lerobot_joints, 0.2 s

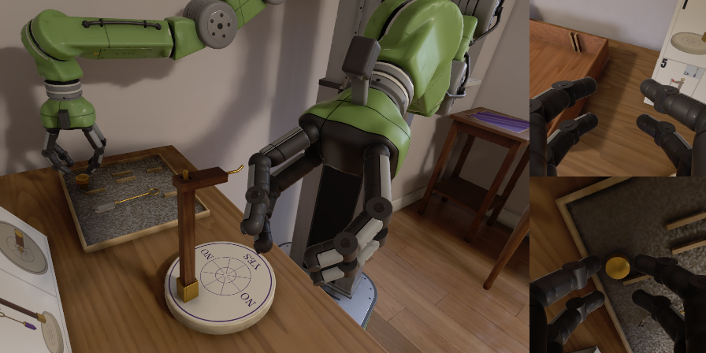R joints 20 24 20 47 35 -110 -126, 568 -376 65, 0 -1 -100, -78 62 0, 27, tips 19 -21 146, 18 21 146, -18 21 147, -18 -21 147. L joints 0 0 29 85 19 -67 108, 701 197 262, 84 0 -54, 0 -100 0, 36, tips 18 26 146, 18 -26 147, -18 -26 147, -18 26 147. Torso joints 815. Camera 882 277 430, -74 -45 -49, -56 82 10
{"right_j1.pos": 19.9, "right_j2.pos": 23.9, "right_j3.pos": 19.7, "right_j4.pos": 46.9, "right_j5.pos": 35.1, "right_j6.pos": -109.9, "right_j7.pos": -126.0, "right_grip.pos": 21, "right_thumb_x.pos": 18.6, "right_thumb_y.pos": -21.4, "right_thumb_z.pos": 146.4, "right_index_x.pos": 18.4, "right_index_y.pos": 21.2, "right_index_z.pos": 146.5, "right_middle_x.pos": -18.4, "right_middle_y.pos": 21.0, "right_middle_z.pos": 146.9, "right_ring_x.pos": -18.4, "right_ring_y.pos": -20.7, "right_ring_z.pos": 146.6, "left_j1.pos": 0.2, "left_j2.pos": 0.1, "left_j3.pos": 29.3, "left_j4.pos": 85.2, "left_j5.pos": 18.6, "left_j6.pos": -66.9, "left_j7.pos": 108.0, "left_grip.pos": 29, "left_thumb_x.pos": 18.4, "left_thumb_y.pos": 26.4, "left_thumb_z.pos": 146.5, "left_index_x.pos": 18.4, "left_index_y.pos": -26.1, "left_index_z.pos": 146.6, "left_middle_x.pos": -18.4, "left_middle_y.pos": -26.0, "left_middle_z.pos": 146.6, "left_ring_x.pos": -18.4, "left_ring_y.pos": 26.2, "left_ring_z.pos": 146.8, "t1.pos": 815.3}

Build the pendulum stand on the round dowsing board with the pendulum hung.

{"right_j1.pos": 20.3, "right_j2.pos": 23.8, "right_j3.pos": 19.7, "right_j4.pos": 47.0, "right_j5.pos": 35.0, "right_j6.pos": -109.6, "right_j7.pos": -125.9, "right_grip.pos": 21, "right_thumb_x.pos": 18.6, "right_thumb_y.pos": -22.0, "right_thumb_z.pos": 146.4, "right_index_x.pos": 18.4, "right_index_y.pos": 22.0, "right_index_z.pos": 147.0, "right_middle_x.pos": -18.4, "right_middle_y.pos": 20.9, "right_middle_z.pos": 146.9, "right_ring_x.pos": -18.4, "right_ring_y.pos": -21.1, "right_ring_z.pos": 146.7, "left_j1.pos": 0.2, "left_j2.pos": 0.1, "left_j3.pos": 29.3, "left_j4.pos": 85.3, "left_j5.pos": 18.6, "left_j6.pos": -66.9, "left_j7.pos": 108.0, "left_grip.pos": 29, "left_thumb_x.pos": 18.4, "left_thumb_y.pos": 27.0, "left_thumb_z.pos": 146.6, "left_index_x.pos": 18.4, "left_index_y.pos": -26.0, "left_index_z.pos": 146.6, "left_middle_x.pos": -18.4, "left_middle_y.pos": -25.8, "left_middle_z.pos": 146.6, "left_ring_x.pos": -18.4, "left_ring_y.pos": 26.3, "left_ring_z.pos": 146.8, "t1.pos": 815.3}
